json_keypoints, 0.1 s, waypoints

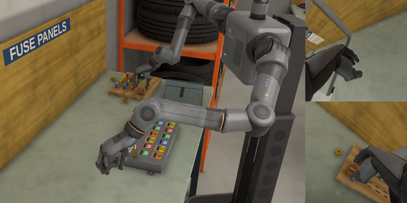R 457 -352 74, 0 1 -100, 88 -48 0, 42, tips 17 18 124, 26 76 124, 6 77 125, -13 40 66. L 667 437 168, -1 1 -100, -98 -17 1, 30, tips 17 -24 124, 26 -70 125, 6 -70 124, -13 -40 67. Base. Camera 740 1327 872, -18 -87 -46, -98 18 5
{"right": {"points": [456.8, -352.6, 193.8, 429.1, -337.0, 73.9, 484.0, -366.8, 73.7], "thumb": [16.6, 17.5, 123.7], "index": [26.2, 76.2, 124.4], "middle": [5.6, 76.8, 124.8], "ring": [-13.1, 40.1, 66.4]}, "left": {"points": [668.6, 434.9, 288.3, 642.5, 432.2, 168.6, 692.0, 441.0, 168.1], "thumb": [16.9, -23.5, 123.6], "index": [25.7, -70.4, 124.7], "middle": [5.6, -70.1, 124.2], "ring": [-13.1, -40.3, 66.6]}, "base": [0.0, 0.0, 0.000]}

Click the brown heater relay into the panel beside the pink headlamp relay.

{"right": {"points": [458.2, -352.0, 186.7, 430.7, -336.5, 66.8, 485.2, -366.2, 66.5], "thumb": [16.3, 16.9, 124.0], "index": [25.9, 76.3, 125.1], "middle": [5.6, 76.4, 124.3], "ring": [-13.2, 40.1, 66.1]}, "left": {"points": [668.4, 434.8, 288.0, 642.5, 432.5, 168.1, 692.5, 440.9, 167.8], "thumb": [17.0, -23.2, 123.6], "index": [25.4, -70.6, 124.8], "middle": [5.6, -70.3, 124.3], "ring": [-13.1, -40.3, 66.7]}}
